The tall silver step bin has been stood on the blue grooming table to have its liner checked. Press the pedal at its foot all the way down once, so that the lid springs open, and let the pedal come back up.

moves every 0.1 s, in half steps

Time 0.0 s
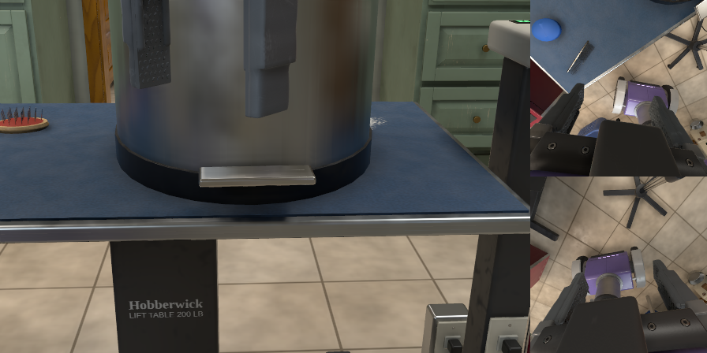C521 R489526352500600500574500433094e473414302 L416506440500600500574500433094e371417387

R500500500500500500460
R502502509502498499460
R502504520505496497460
R504510541509492497500
R508518565514486494500
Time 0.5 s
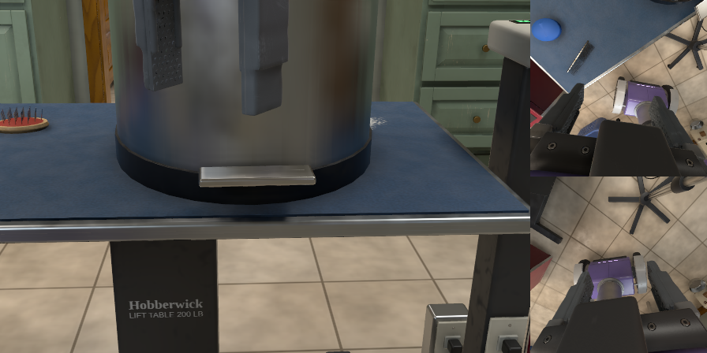C521 R490528359502600505577502437071e474415304 L416506440500600500574500433094e371417387

R513524588521480492460
R515528603526478491460
R515530609526476489460
R513530610526476489465
R512532612528476490500
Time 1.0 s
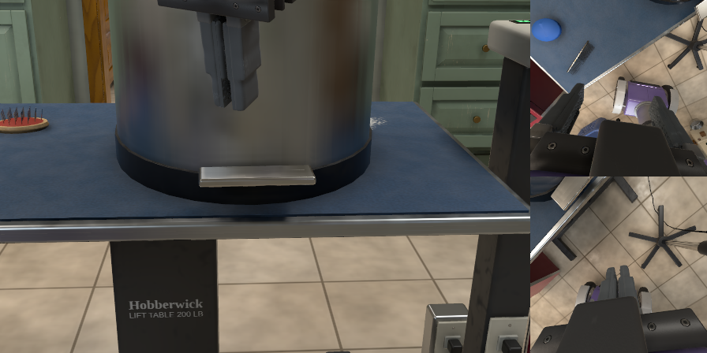C521 R494535387507596528589507456000e477425317 L416506440500600500574500433094e371417387

R513534610528476490500
R513536608528476490500
R511538610528476490500
R512542606528476490500
R508544605529474488500
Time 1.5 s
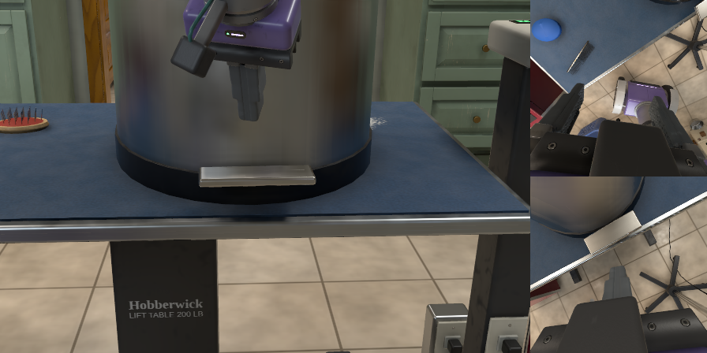C521 R497546416506585553598506479000e482443330 L416506440500600500574500433094e371417387

R508546597526476489500
R505548587526478491500
R504546570523482492500
R503542553517486493500
R502532534512490493500
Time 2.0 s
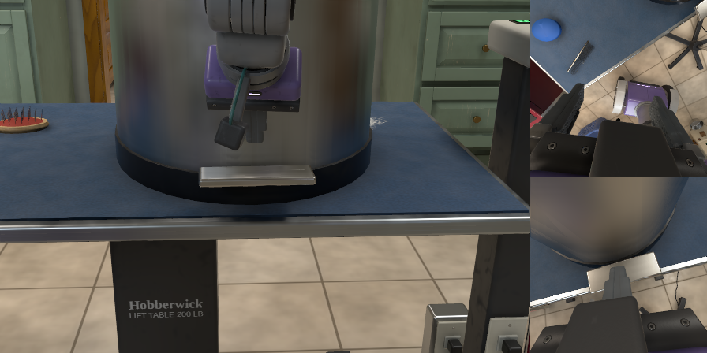C521 R497558436501573568600501497000e488469335 L416506440500600500574500433094e371417387

R501522519509494497500
R502510509
R501504502
hold
hold
R500502500
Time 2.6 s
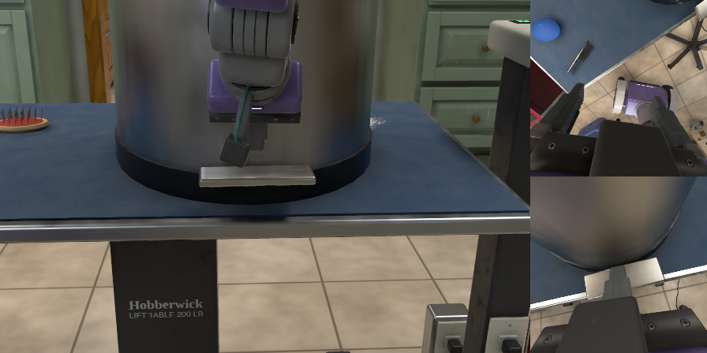C521 R498560437501571571600500499000e489475336 L416506440500600500574500433094e371417387

R503512505
R504524507
R503528505
R503524503
R501518502
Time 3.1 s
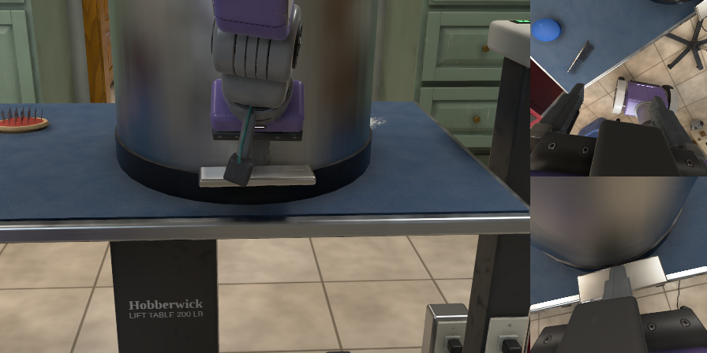C521 R498566438501571570600500499000e488482336 L416506440500600500574500433094e371417387

R499514502
R500512500
R500510500
R500510500
R500512500500498500500
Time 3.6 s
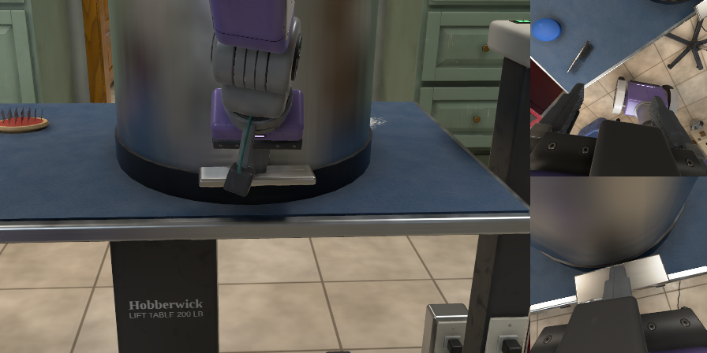C521 R498568439501570571600500499000e488484336 L416506439500600500574500433094e371417387

R500520500
R500528500
R500536500
R497546497
R494552492
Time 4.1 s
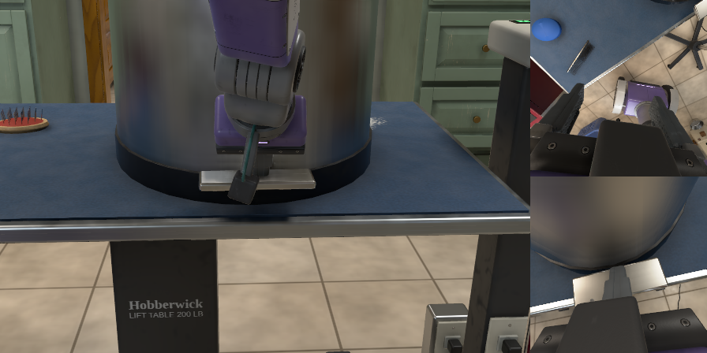C521 R499570440501569573600500499000e488488336 L415506439500600500574500433094e371417387

R492554491
R494554492
R494550492
R494544492
R494538494
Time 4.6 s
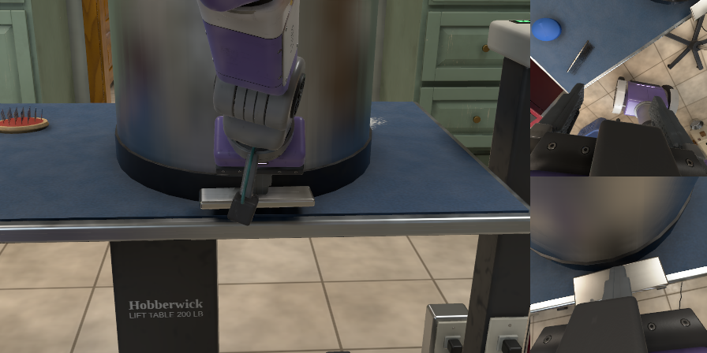C521 R499576439501569572600500499000e487494335 L416506439500600500574500433094e371417387

R495532494
R495526494
R495526494
hold
hold
hold
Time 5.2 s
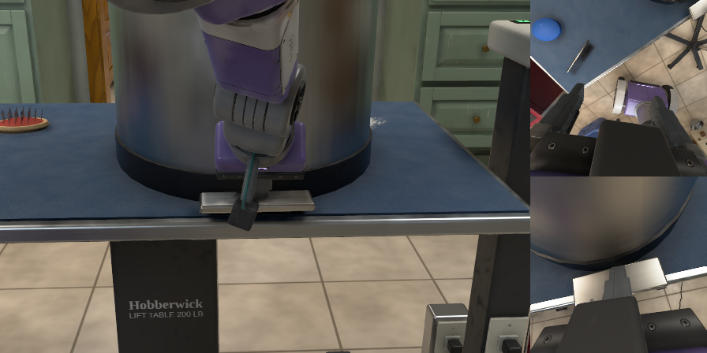C521 R499576439501569572600500499000e486496335 L415506439500600500574500433094e371417387

R494518494
R494506494
R493484496
R497458497498500499540
R497428495500500500540
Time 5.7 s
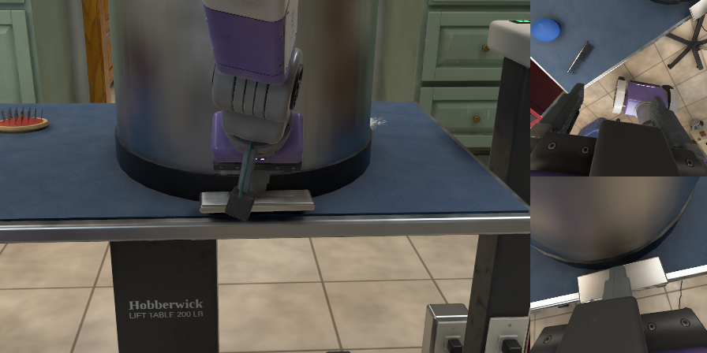C521 R498572439501570571600500499000e488489336 L416506440500600500574500433094e371417387

R496416486500500500540
R492416472500500500540
R486422456498500499540
R483436438498500501540
R480448429499500502540
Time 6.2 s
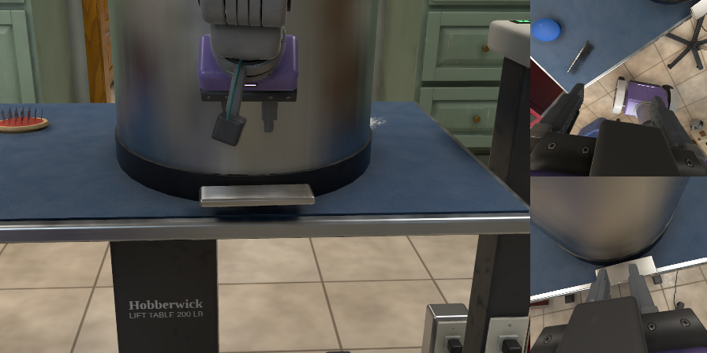C521 R495551429501571571600500499036e488460333 L416506440500600500574500433094e371417387

R482464430500500500540
R481472440500500500540
R486484456500500500529
R492492472
hold
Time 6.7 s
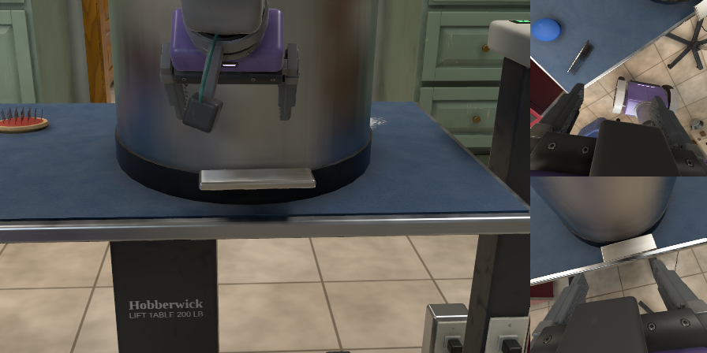C521 R492545415501570571600500498094e485444328 L416506440500600500574500433094e371417387

R499500498
hold
R500500500
hold
hold
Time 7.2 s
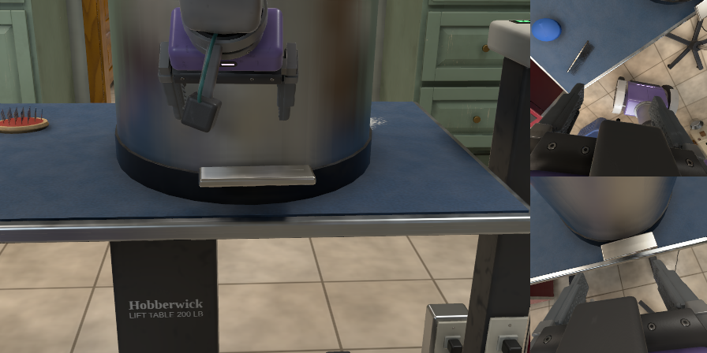C521 R491544415501570571600500499094e485444327 L416506440500600500574500433094e371417387

hold
hold
hold
hold
hold
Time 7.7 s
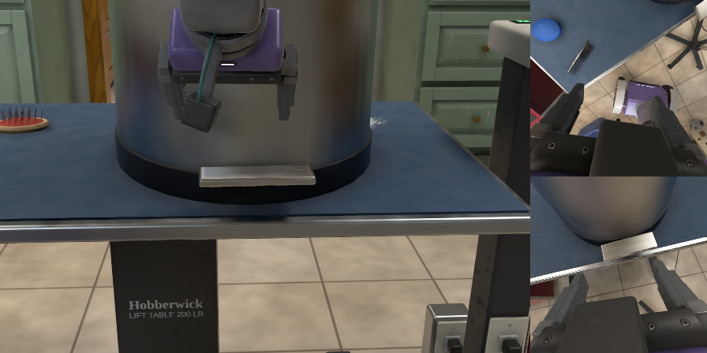C521 R491544415501570571600500499094e485444327 L416506440500600500574500433094e371417387

done
